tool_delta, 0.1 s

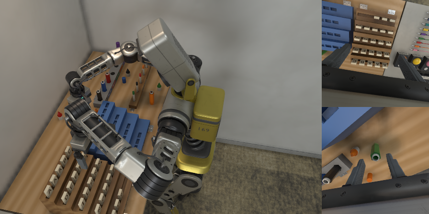R -394 1041 917, 0 100 0, -52 0 -85, 50. L -238 798 513, 0 100 0, -26 0 -97, 110. Base. Camera 1159, 0 74 67, 100 0 0

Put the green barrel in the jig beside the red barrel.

R499500506500500500500 B500500500
